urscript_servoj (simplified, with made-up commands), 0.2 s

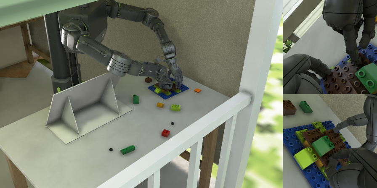R joints 79 26 -111 88 85 -32 -8, 497 -17 43, -3 -7 -100, 33 94 -8, 0, tips 28 65 79, 25 92 102, 5 34 54, -8 32 50, -18 31 46. L joints 70 36 -96 92 59 -48 29, 528 93 48, -13 10 -99, -79 59 17, 69, tips 11 -2 105, 18 -81 105, 4 -86 105, -10 -79 102, -23 -79 90. Torso joints 763. Base. Camera 807 -1604 1077, -22 81 -55, 96 27 0
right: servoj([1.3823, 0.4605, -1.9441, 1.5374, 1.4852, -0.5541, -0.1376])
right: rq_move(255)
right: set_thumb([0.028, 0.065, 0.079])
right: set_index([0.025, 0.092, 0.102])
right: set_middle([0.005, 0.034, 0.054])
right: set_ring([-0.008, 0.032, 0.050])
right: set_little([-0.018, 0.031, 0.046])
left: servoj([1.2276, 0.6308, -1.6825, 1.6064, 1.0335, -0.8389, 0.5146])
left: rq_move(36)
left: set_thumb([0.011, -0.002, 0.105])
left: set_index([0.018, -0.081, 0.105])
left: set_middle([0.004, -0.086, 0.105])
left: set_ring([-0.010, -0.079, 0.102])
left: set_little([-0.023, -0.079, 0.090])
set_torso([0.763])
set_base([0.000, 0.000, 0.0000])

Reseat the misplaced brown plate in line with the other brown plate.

right: servoj([1.3760, 0.4153, -1.9695, 1.4967, 1.4821, -0.5999, -0.1339])
right: set_index([0.028, 0.080, 0.106])
left: servoj([1.2378, 0.6286, -1.6785, 1.6044, 1.0518, -0.8560, 0.5065])
left: rq_move(98)
left: set_thumb([0.013, -0.009, 0.105])
left: set_index([0.017, -0.077, 0.106])
left: set_middle([0.004, -0.084, 0.106])
set_torso([0.762])
set_base([0.000, 0.000, -0.0002])
